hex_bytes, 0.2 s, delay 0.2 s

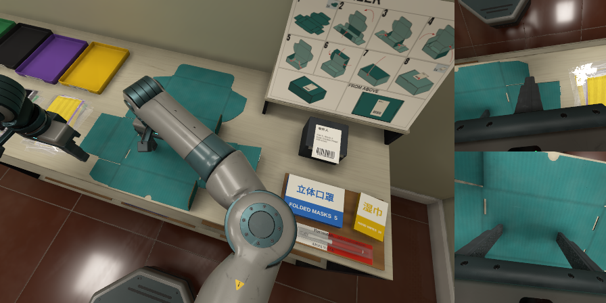R -168 611 299, 0 100 1, -96 0 28, 128. L -418 565 260, 1 100 1, -96 1 29, 0. Base. Camera 629, 0 90 44, 100 0 0

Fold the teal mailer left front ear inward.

7FF7FE8048008008000007FF7FC800800800800FFF800800800
